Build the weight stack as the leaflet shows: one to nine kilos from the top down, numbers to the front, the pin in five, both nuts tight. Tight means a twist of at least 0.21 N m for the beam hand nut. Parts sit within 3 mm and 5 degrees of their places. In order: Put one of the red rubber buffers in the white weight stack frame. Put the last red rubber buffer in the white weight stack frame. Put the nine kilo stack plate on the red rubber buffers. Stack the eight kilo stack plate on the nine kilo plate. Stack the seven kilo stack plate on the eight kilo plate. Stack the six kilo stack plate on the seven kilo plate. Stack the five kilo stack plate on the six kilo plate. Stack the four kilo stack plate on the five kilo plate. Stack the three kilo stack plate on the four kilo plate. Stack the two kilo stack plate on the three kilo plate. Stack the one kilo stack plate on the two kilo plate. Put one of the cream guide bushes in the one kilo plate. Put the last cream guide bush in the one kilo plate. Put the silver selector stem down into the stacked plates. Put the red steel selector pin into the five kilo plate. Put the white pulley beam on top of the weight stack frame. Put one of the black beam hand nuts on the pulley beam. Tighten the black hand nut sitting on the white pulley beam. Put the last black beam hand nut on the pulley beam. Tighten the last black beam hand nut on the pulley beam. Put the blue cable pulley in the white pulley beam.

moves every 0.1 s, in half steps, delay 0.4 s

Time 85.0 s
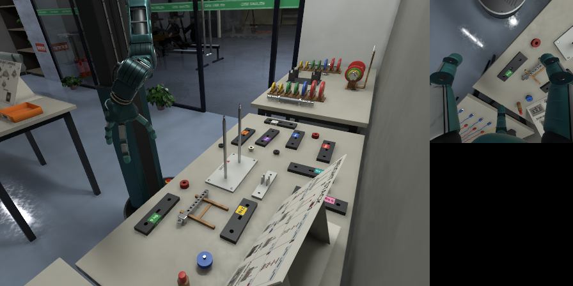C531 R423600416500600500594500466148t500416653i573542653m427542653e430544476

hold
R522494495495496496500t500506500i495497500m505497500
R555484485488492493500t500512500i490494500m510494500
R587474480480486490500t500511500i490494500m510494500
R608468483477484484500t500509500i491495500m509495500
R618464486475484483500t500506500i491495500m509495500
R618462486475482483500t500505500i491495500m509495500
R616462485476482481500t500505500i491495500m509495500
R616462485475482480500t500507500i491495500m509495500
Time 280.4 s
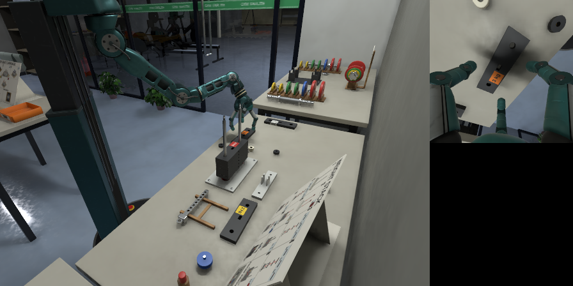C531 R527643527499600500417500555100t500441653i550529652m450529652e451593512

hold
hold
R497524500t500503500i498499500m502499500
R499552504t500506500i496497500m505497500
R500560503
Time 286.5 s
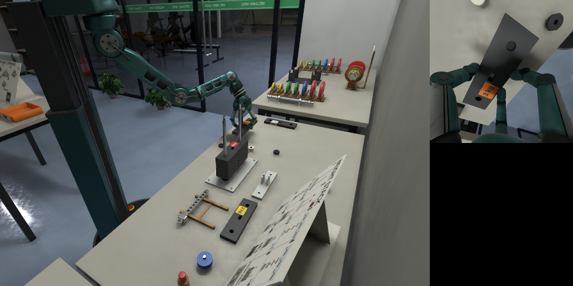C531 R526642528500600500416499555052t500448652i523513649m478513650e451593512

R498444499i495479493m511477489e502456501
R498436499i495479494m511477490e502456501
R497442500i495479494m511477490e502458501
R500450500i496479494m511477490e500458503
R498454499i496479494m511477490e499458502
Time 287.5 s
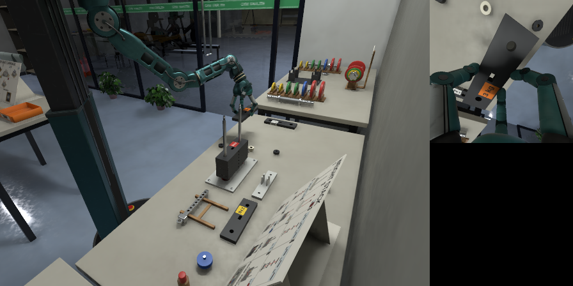C531 R526623528499600500416499555053t500449652i523513649m478513650e451574512

R498448499i496479494m511477490e502456501
R498448499i496479494m511477490e500458503
R498452499i496479494m511477490e499460502
R497452500i496479494m511477490e499460502
R497452500i496479494m511477490e499458502
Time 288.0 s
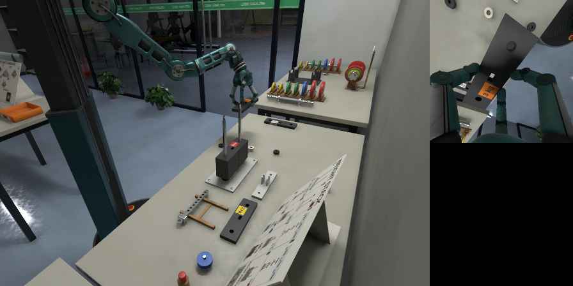C531 R526611528500600500416499555053t500449652i523513649m478513650e451562512

R499450502i496479494m511477490e500456503
R498452499i496479494m511477490e502458501
R498456499i496479494m511477490e500460500
R498466499i497479494m511477490e497462500
R498476499i497479494m511477490e497476500
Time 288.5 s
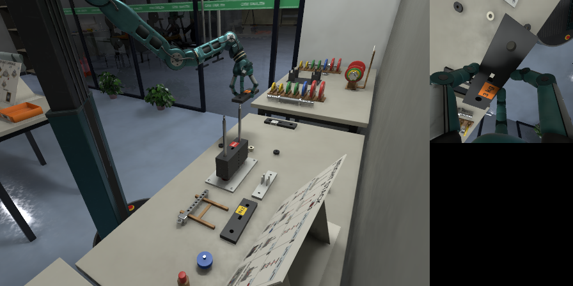C531 R526599528500600500416499555053t500449652i523513649m478513650e451551512

R496488499498500499500i497479494m511477490
R497492500i497479494m511477490
Ri497479494m511477490
Ri497479494m511477490
Ri497479495m511477490
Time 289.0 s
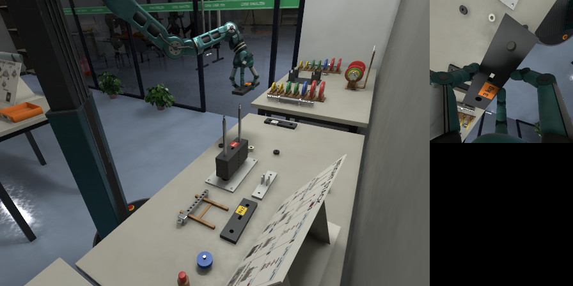C531 R526591528500600500416499555053t500449652i523513649m478513650e451541512

R494488488i497479495m511477490
R487482455i497479495m511477490
R478476421i497479494m511477490
R461468401500500497500i497479494m511477490
R447462390i497479494m511477490
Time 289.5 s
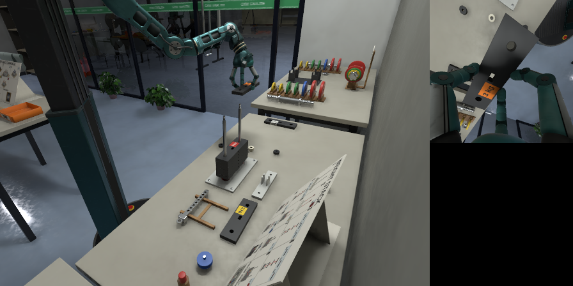C531 R526591528500600500416500555053t500449652i523513649m478513650e451541512

R443458389t500538488i497479495m511477490
R443458391i497479495m511477490
R442462393498498499500i497479495m511477490
R440464392498496499500i497479494m511477490
R442462393i497479494m511477490
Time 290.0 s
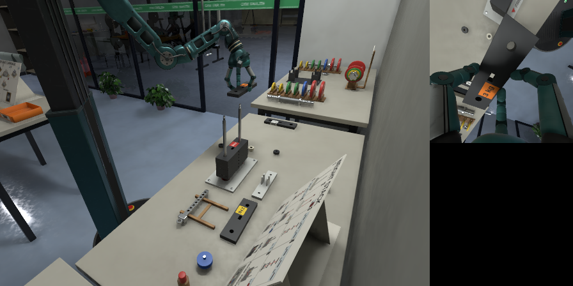C531 R518586508500600500416500555053t500449652i523513649m478513650e443550501

R445464396500498500500i497479495m511477491
R450480408500500503500i498479495m511477491
R462500429502500504500i497479495m511477490
R480520464i497479495m511477490
R496528489i497479495m511477490
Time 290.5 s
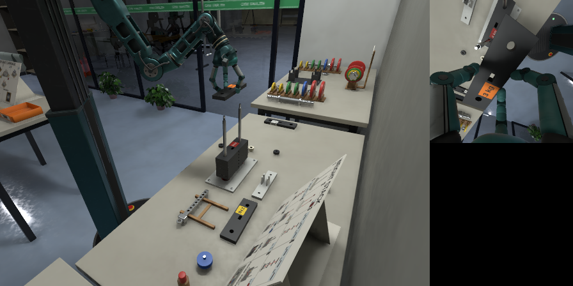C531 R503577478501600501415500553053t500449652i523513649m478513650e432557488

R499516502i497479495m511477490
Ri497479495m511477490
R499492502i497479495m511477490
R498492499498500499500i497479495m511477490
R505494497i497479495m511477490
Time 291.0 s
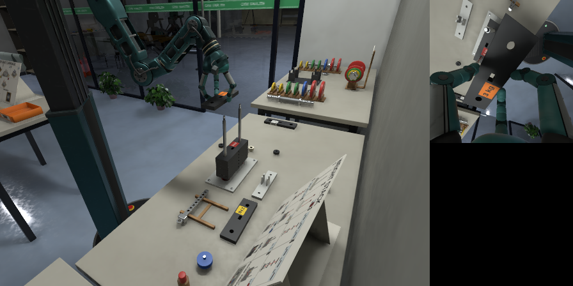C531 R494580462498600503415497553053t500449652i523514649m478513650e427559482

R525494484i497479495m511477490
R540494475i497479495m511477490
R540494475i497479495m511477490
R530496481i497479495m511477490
R519494489i497479495m511477490
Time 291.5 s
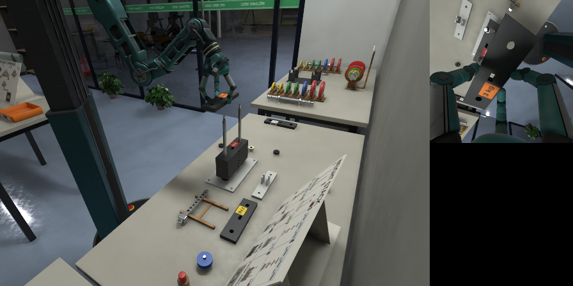C531 R495581462498600502415497553053t500449652i523514649m478513650e427559482

R509496495i497479495m511477490
R501506498i497479495m511477490
R497520500i497479495m511477490
R499528502i497479495m511477490
R500524500i497479495m511477490
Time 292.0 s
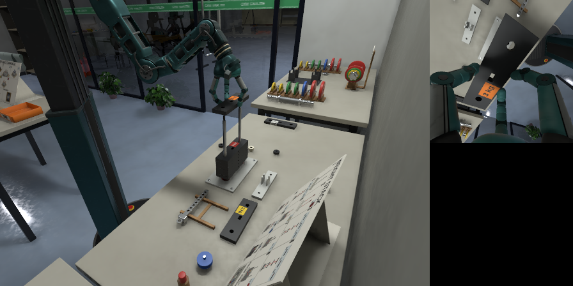C531 R504581457498600502415497553053t500449652i524514649m478513650e434555479

R497510500i497479495m511477490
Ri497479495m511477490
Ri497479495m511477490
Ri497479495m511477490
Ri497479495m511477490
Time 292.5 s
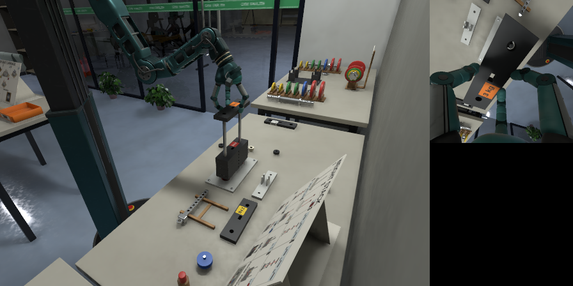C531 R505588457498600502415497553053t500449652i524514649m478513650e432556480

Ri497479495m511477490
Ri497479495m511477490
Ri497479495m511477490
Ri497479495m511477490
Ri497479495m511477490
Ri497479495m511477490
Ri497479495m511477490
R499496502498498499500i497479495m511477490
R498502503i497479495m511477490
R498514503i497479495m511477490
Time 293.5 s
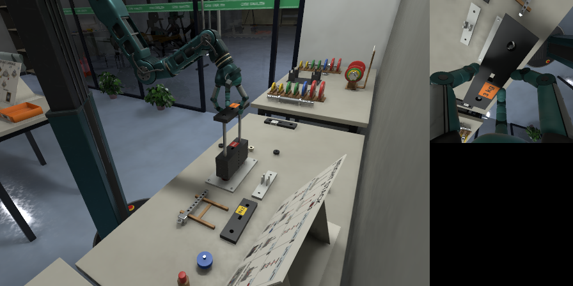C531 R505589457498600502415497553053t500449652i524514649m478513650e432556480

R497526500i497479495m511477490
R497550500i497479495m511477490
R497578500i497479495m511477490
R497596500i497479495m511477490
R500602500498500499500i497479495m511477490
R500592500i497479495m511477490
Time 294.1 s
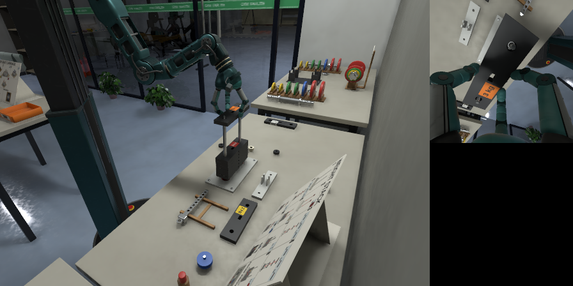C531 R505593457498600502415497552053t500449652i524514649m478513650e430557480

R499570502i497479495m511477490
R497548500i497479495m511477490
R498532499i497479495m511477490
R498516499i497479495m511477490
Ri497479495m511477490
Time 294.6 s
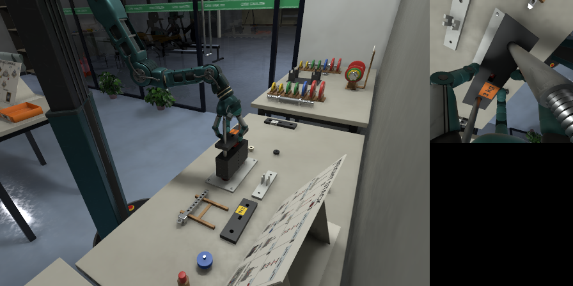C531 R504619457497600502415497552053t500449652i524514649m478513650e427559481

Rt500538488i497479495m511477490
Ri497479495m511477490
Rt500529493i499486497m507485494
Rt500484500i511506500m490506500
Rt500477498i510506499m491505499
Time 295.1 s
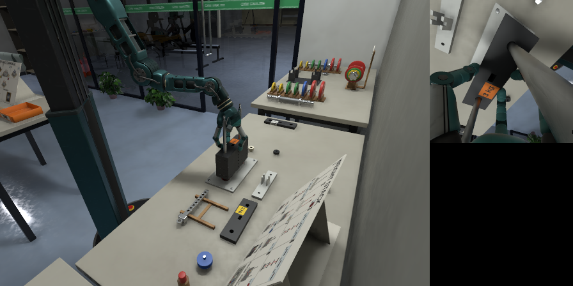C531 R504628457498600501415498552053t500449652i524514649m478513650e427558481

Rt500474496i509505498m491505498
R499506502502500501500t500491499i511506499m490506499
Rt500507502i510506502m491505502
Rt500512503i507504503m495503503
Rt500509501i502501503m499501503
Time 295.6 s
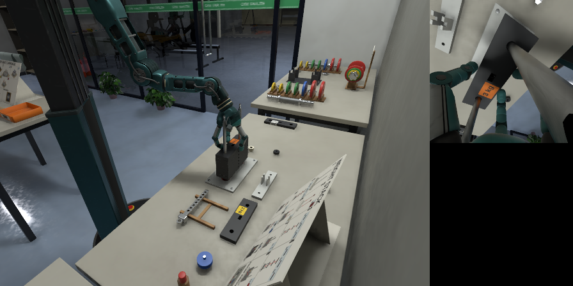C531 R505628457498600501415498552069t500438652i530517649m472516649e427558481

Rt500505500
Rt500502500i499499501
Ri499500501m501500501
hold
hold
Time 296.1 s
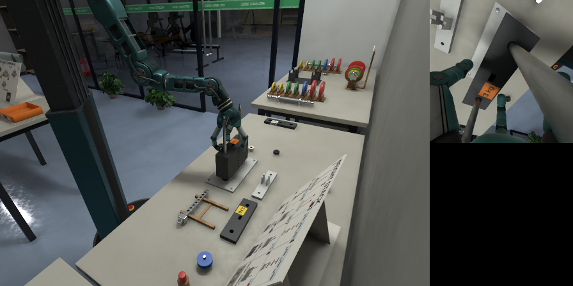C531 R505628457498600502415497552087t500436652i541524651m462522651e428558481

hold
hold
R500500500
hold
R501500498
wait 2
R500470500t500509500i506503500m491505500
R503438500t500504500i510506500m486508500
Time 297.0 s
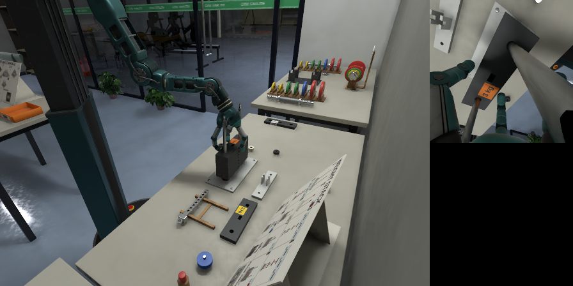C531 R504628457498600502415497552084t500438652i540523652m463521652e428558481

R505410497
R507390495t500498500
R505376497
R503374500
R502378501
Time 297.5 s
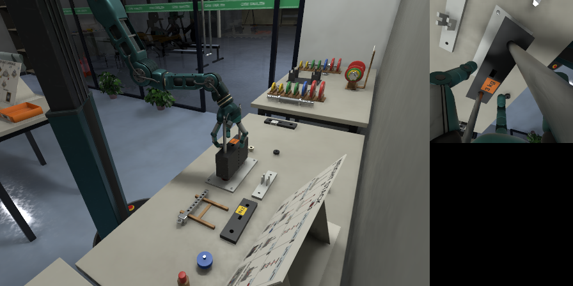C531 R505622457498600501415498552089t500444652i545526652m457525653e427559481

R500386500
R500408500
R500434500
R502466501
hold
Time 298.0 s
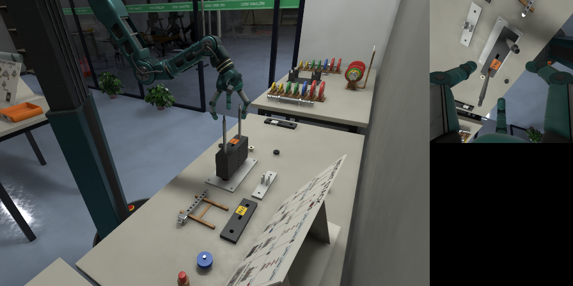C531 R506590456499600501415498552099t500442652i550529652m450529652e432556480

R500500500
hold
hold
B503500495
B509500485
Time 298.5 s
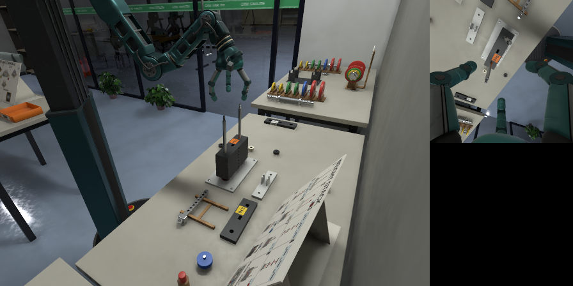C531 R506575456498600502415498552099t500442652i550529652m450529652e438553478

B516500472
R506502499 B522499460
R507502498 B527499450
B532498443
R500502497 B537498435
B540497430
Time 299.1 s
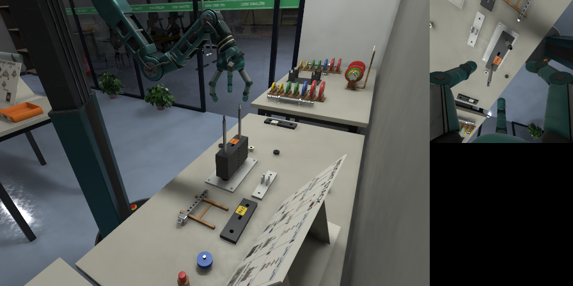C531 R507575452498600502417498555099t500442652i550529652m450529652e441553476

B542497425
B544497423
B545496422
R500500497 B545496421
B544497425
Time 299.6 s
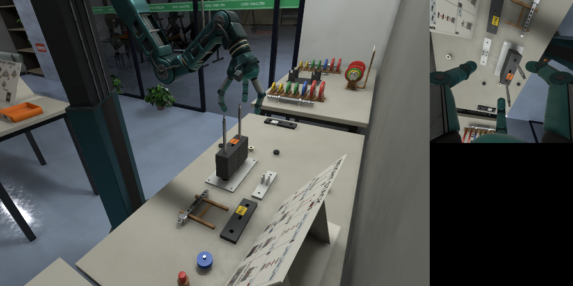C531 R515575425498600502431497573100t500442652i550529652m450529652e456553464

B541497430
B538497434
B534498441
R499498502 B529498451
B524498459
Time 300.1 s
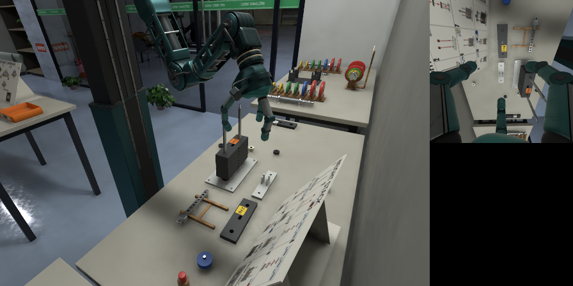C531 R516575388499600503455497589100t500442652i550529652m450529652e470553443

B518499470
B512499482
R499498504 B505499491
hold
R499498504
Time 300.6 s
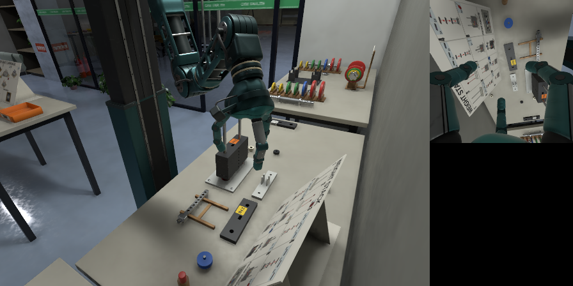C531 R510575362500600503476497597100t500442652i550529652m450529652e477553425

hold
hold
hold
hold
hold
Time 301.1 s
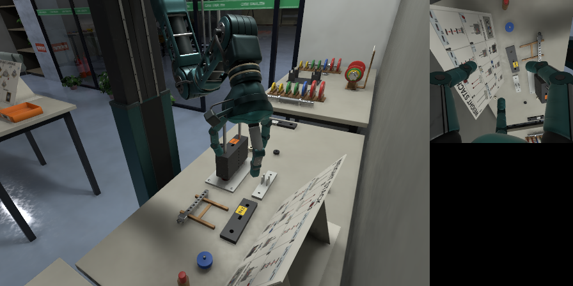C531 R509575359500600503479497598100t500442652i550529652m450529652e478553422

hold
R505530509500506500500 B500500500
R509564517500512500500
R508588532500512500500
R506596541500510500500
